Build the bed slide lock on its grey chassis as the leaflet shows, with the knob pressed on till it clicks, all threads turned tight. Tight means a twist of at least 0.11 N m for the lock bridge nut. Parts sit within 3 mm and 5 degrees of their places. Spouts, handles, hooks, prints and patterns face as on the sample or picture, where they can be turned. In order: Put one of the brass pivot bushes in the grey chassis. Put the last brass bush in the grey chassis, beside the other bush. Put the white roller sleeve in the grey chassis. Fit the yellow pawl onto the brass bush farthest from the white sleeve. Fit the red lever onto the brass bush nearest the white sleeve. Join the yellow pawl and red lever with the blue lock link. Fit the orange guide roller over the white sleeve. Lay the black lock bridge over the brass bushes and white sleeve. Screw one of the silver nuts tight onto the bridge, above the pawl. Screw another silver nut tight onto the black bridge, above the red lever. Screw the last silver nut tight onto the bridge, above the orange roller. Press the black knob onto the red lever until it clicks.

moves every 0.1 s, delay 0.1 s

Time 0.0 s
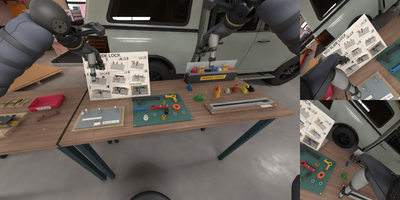C541 R553536355500600500494500600096t515488623i521606624m504606625r487607622l472604602e608532289 L437551353500600500506500400096t515512623i521394624m504394625r487393622l472396602e383543286

hold
B499500503
B497500512
B494500525
R498499499 L498499498 B491500537
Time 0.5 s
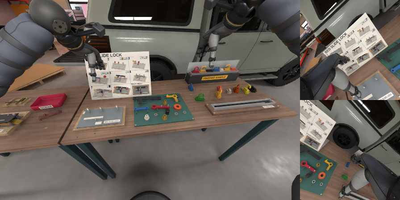C541 R553537354500600500494500600096t515488623i521606624m504606625r487607622l472604602e608532289 L437551353500600500506500400096t515512623i521394624m504394625r487393622l472396602e382543286

B488499548
R497499499 B485499557
L499500499 B483499564
L499500499 B482499570
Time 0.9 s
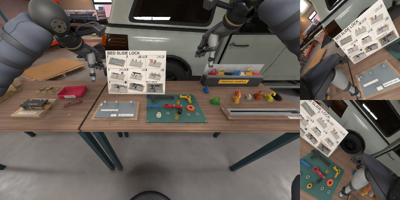C541 R553537355500600500494500600096t515488623i521606624m504606625r487607622l472604602e608532289 L437551353500600500506500400096t515512623i521394624m504394625r487393622l472396602e383543286

B481499575
B480499578
B480498578
B480498577
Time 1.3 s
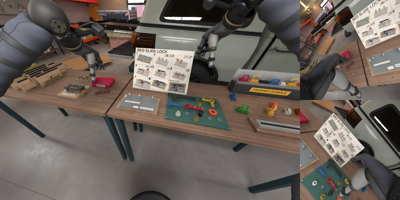C541 R553537355500600500494500600096t515488623i521606624m504606625r487607622l472604602e610532287 L437551353500600500506500400096t515512623i521394624m504394625r487393622l472396602e385543290

B481499573
B483499566
B485499560
B487499552
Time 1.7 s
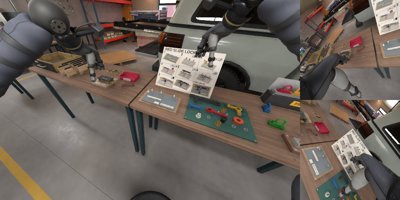C541 R553536355500600500494500600096t515488623i521606624m504606625r487607622l472604602e608532289 L437551353500600500506500400096t515512623i521394624m504394625r487393622l472396602e382543286

B489499542
R501500500 L501500500 B492499531
R502500500 B495500518
L503500501 B498500507
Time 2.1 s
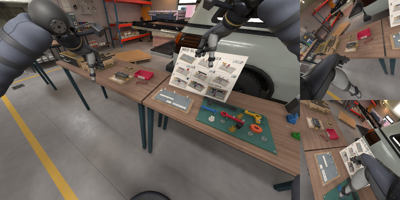C541 R553536355500600500494500600096t515488623i521606624m504606625r487607622l472604602e609532290 L437551353500600500506500400096t515512623i521394624m504394625r487393622l472396602e383543286

R503501501 L503500502
hold
hold
hold
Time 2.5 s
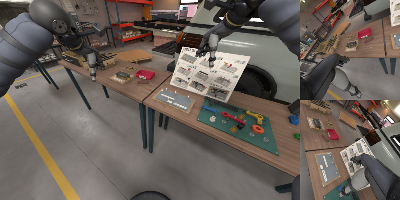C541 R553537355500600500494500600096t515488623i521606624m504606625r487607622l472604602e608532289 L437551353500600500506500400096t515512623i521394624m504394625r487393622l472396602e382543286

hold
Rr500498500
Ri501500500m501500500r500475500l501490505
Ri502500500m502500500r501445484l504460505
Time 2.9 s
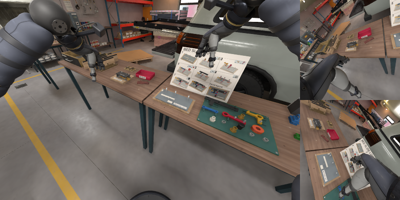C541 R553536355500600500494500600096t515488623i521606624m504606625r487601622l472603603e608532289 L437551353500600500506500400096t515512623i521394624m504394625r487393622l472396602e383543286

Rr502440459l507437484
Ri502500500r503459446l506447458
Rr501485460l503474456
Rr501498482l501496471
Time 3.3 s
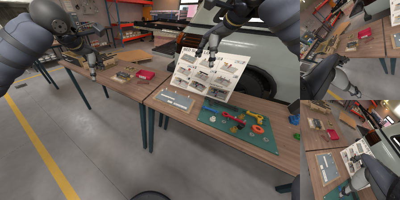C541 R553536355500600500494500600096t515488623i523605624m506606625r490540577l478539579e608532289 L437551353500600500506500400096t515512623i521394624m504394625r487393622l472396602e383543286

hold
Rr500500498
R499500500500500501500l500500498
R497501499499500502500
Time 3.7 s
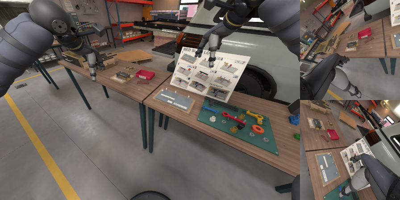C541 R553536355500600500494500600096t515488623i524605624m506606625r490540566l479539561e608532289 L437551353500600500506500400096t515512623i521394624m504394625r487393622l472396602e383543286

R494503498498499504500
R490505498498499507500
R487506497497499510500
R484506496495499512500r500501500
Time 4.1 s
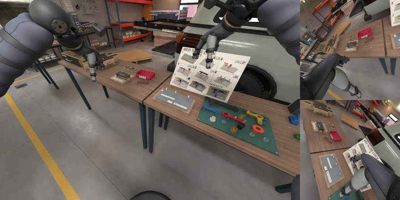C541 R550538354492600497493502600096t515488623i524605624m506606625r490540566l478539560e609533289 L437551353500600500506500400096t515512623i521394624m504394625r487393622l472396602e383543286

R480506495494499514500e502506500
R477505493493499516500e502505500
R475504491491499519500e502509501
R474502489489500521500e502511501
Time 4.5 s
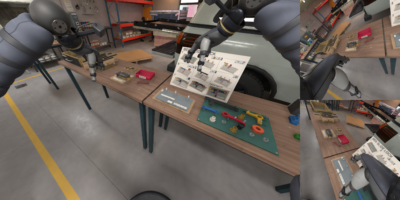C541 R538540350467593486489511599096t515488623i524605624m506606625r490540566l478539560e609537290 L437551353500600500506500400096t515512623i521394624m504394625r487393622l472396602e383543286

R473500488487501523500e503511500
R472497487485501525500e503512500
R472493485483501527500e504513499
R473488484480502529500
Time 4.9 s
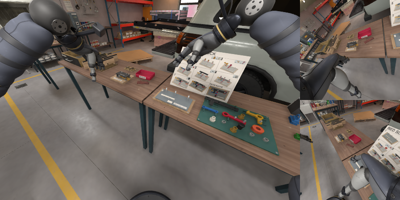C541 R525538344436570468484528595096t515488623i524605624m506606625r490540566l478539560e611542290 L437551353500600500506500400096t515512623i521394624m504394625r487393622l472396602e383543286

R476482485477503530500
R480478487474503531500
R484474489471504532500e504516498
R490470492467504532500e506515495
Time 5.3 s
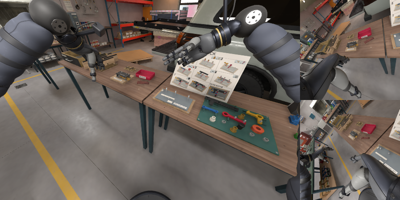C541 R515529338414527456472548583096t515488623i524605624m506606625r490540566l478539560e611547290 L437551353500600500506500400096t515512623i521394624m504394625r487393622l472396602e383543286

R497466497464503532500
R504465503461503533500
R511466510458502533500
R517469515457500532500
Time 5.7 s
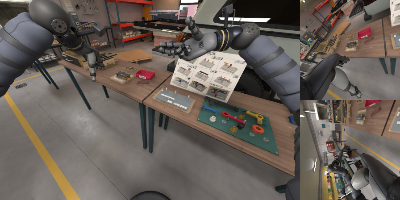C541 R515512338415460465447567552096t515488623i524605624m506606625r490540566l478539560e613554289 L437551353500600500506500400096t515512623i521394624m504394625r487393622l472396602e383543286

R519474517457497530500e503513496
R516481516459494528500e503513495
R513487516461492526500e501512497
R512494518462490525500e499513499
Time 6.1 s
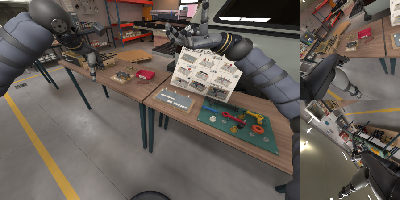C541 R524499348448415507415552502096t515488623i524605624m506606625r490540566l478539560e615563286 L437551353500600500506500400096t515512623i521394624m504394625r487393622l472396602e382543286

R512500522461489524500e499513499
R512506525460489523500e499512499
R511512527459488522500e499511499
R509520528459488522500e499511499
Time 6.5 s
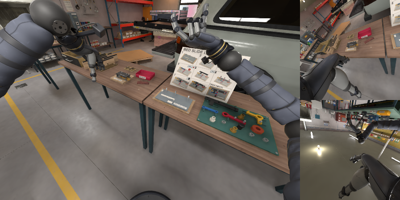C541 R530502360473419552406510467096t515488623i524605624m506606625r490540566l478539560e614567286 L437551353500600500506500400096t515512623i521394624m504394625r487393622l472396602e383543286

R506527528458487521500e499512498
R503533526457486520500e499514497
R500538523457486520500e499513497
R497542518458486520500e499512497
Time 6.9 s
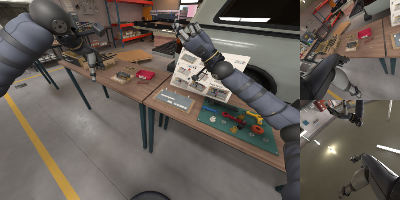C541 R532517373478458588419457459096t515488623i524605624m506606625r490540566l478539560e614572285 L437551353500600500506500400096t515512623i521394624m504394625r487393622l472396602e383543286

R493545513458485519500e499511497
R490546508459484518500e500511496
R488547502459484517500e501510495
R497550495458487513500e508504488
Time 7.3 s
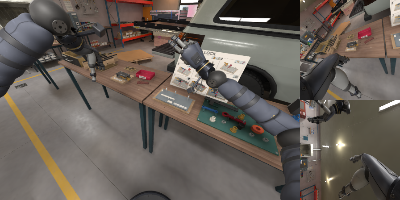C541 R528536377463502593441422479096t515488623i524605624m506606625r490540566l478539560e614576284 L437551353500600500506500400096t515512623i521394624m504394625r487393622l472396602e383543286

R519548490461493502500e521489476
R540541486469500491500
R552534484474504487500
R554530480475506488500
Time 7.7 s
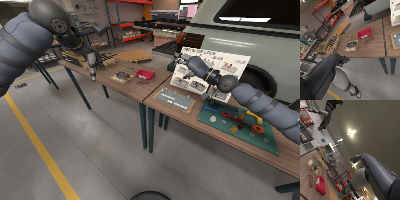C541 R541559371461553575440423522096t515488623i524605624m506606625r490540566l478539560e624569271 L437551353500600500506500400096t515512623i521394624m504394625r487393622l472396602e383543286

R552529477475508489500
R551526474476509490500
R550523470478510492500
R548519467479510493500
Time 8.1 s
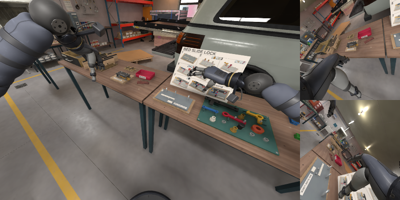C541 R564572359479580556436445554096t515488623i524605624m506606625r490540566l478539560e632560253 L437551353500600500506500400096t515512623i521394624m504394625r487393622l472396602e383543286

R545517466479510494500
R541515466481511495500
R538513466482511496500
R534511466483510497500
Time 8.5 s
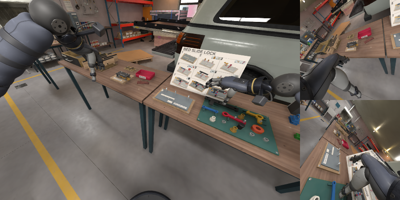C541 R583579343492594533443469576096t515488623i524605624m506606625r490540566l478539560e634551238 L437551353500600500506500400096t515512623i521394624m504394625r487393622l472396602e383543286

R530509466485510497500e500490474
R526507468487509498500
R522504472488509499500
R518505474489508499500
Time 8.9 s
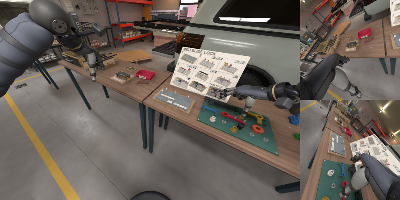C541 R595583329498599514455487588096t515488623i524605624m506606625r490540566l478539560e633547227 L437551353500600500506500400096t515512623i521394624m504394625r487393622l472396602e383543286

R515504478491506499500
R513502481493505499500
R510501485494505499500e499500490
R507501489495503499500e499500495
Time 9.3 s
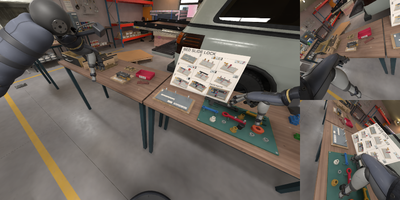C541 R601584320499600503462497593096t515488623i524605624m506606625r490540566l478539560e632545221 L437551353500600500506500400096t515512623i521394624m504394625r487393622l472396602e383543286

R504501493497502499500e499498496
Re500501497
hold
hold
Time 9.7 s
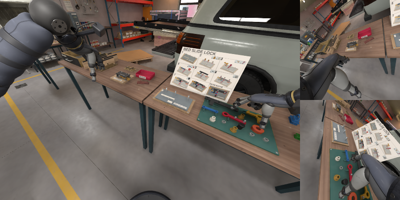C541 R602584318500600500464500593096t515488623i524605624m506606625r490540566l478539560e632545220 L437551353500600500506500400096t515512623i521394624m504394625r487393622l472396602e383543286

R500501500t500501500i500499500m500499500
R500507500t500509501i500488501m500491500
R500515500t500512501i500485501m500488500
R500524500t500515501i500486500m500488500
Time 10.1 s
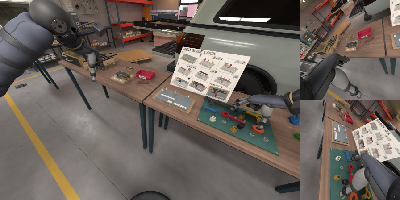C541 R602587318500600500464500593087t515495624i524595626m506599625r490540566l478539560e632545219 L437551353500600500506500400096t515512623i521394624m504394625r487393622l472396602e383543286

R500529500500500501500t500512500i500488500m500488500
R500527500t500512500i500488500m500488500
R500521500t500514500i500488500m500488500
R500515500t500506500i500495500m500488500
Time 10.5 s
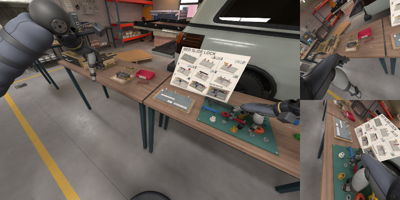C541 R602599318499600500464500593057t515510624i524580625m506584625r490540566l478539560e632544219 L437551353500600500506500400096t515512623i521394624m504394625r487393622l472396602e383543286

R500511499t500504500i500496500m500495500
R500506499t500503500m500495500
hold
R500500500t500502500i500499500
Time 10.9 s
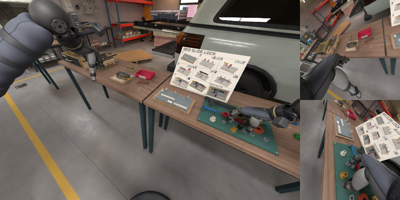C541 R602602318499600500464500593047t515515624i524576625m506578625r490540566l478539560e632544220 L437551353500600500506500400096t515512623i521394624m504394625r487393622l472396602e383543286

Rt500506499i500496499m500496499r500500498l501501498
Rt500501500i500501500m501500500r500500501l501500500
Ri500501500r500500501
Rr500500501l500500501
Rm500501500
R499501500t500504500i500496500m500496500
R499505499t500505500i500495500m500495500
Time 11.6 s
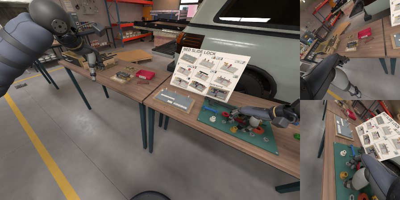C541 R602602318500600500464500593042t515518624i524576625m507576625r490540566l479539560e632544220 L437551353500600500506500400096t515512623i521394624m504394625r487393622l472396602e383543286

R499509498t500505500m500495500
R499511499t500505500i500495500m500495500
R500511499t500504500i500496500m500495500
R500509500t500504500i500496500m500495500
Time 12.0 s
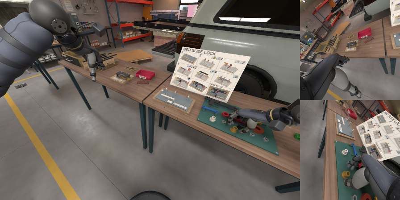C541 R601606317499600500464500593030t515524624i524569625m507569625r490540566l479539560e632544220 L437551353500600500506500400096t515512623i521394624m504394625r487393622l472396602e383543286

R500506500t500504500i500496500m500495500
R500503500t500504500i500496500m500495500
R500501500t500505500i500496500m500495500
Rt500505500i500495500m500495500
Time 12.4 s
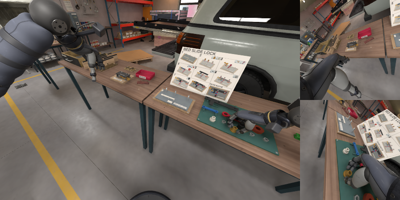C541 R601608317499600500464500593020t515529625i524565625m507563625r490540566l479539560e632544220 L437551353500600500506500400096t515512623i521394624m504394625r487393622l472396602e383543286

Rt500505500i500495500m500495500
Rt500505500i500495500m500495500
Rt499500500i500495500m500499500
Ri500495500
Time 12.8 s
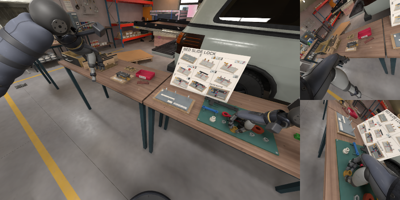C541 R601608317499600500464500593012t515532625i524559625m507559626r490540566l479539560e632544220 L437551353500600500506500400096t515512623i521394624m504394625r487393622l472396602e383543286

Ri500495500
hold
Rt501508498i499499499m499496498l500500499
R500498500t502513497i499498499m499494498r500500497l500500497
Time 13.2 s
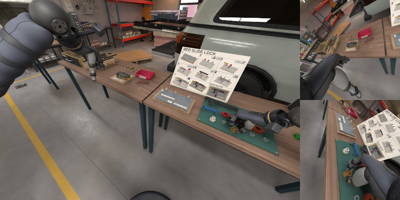C541 R601608317499600500464500593011t514531625i524555626m506559626r490540566l479539560e632544220 L437551353500600500506500400096t515512623i521394624m504394625r487393622l472396602e383543286

R500495500t502509498i499499499m500496499l501500497
R500488500t501508498i499496499r500500497
R499480500t501508498i499495498m500495498r500500497l501501498
R497473502i499494498l501500498
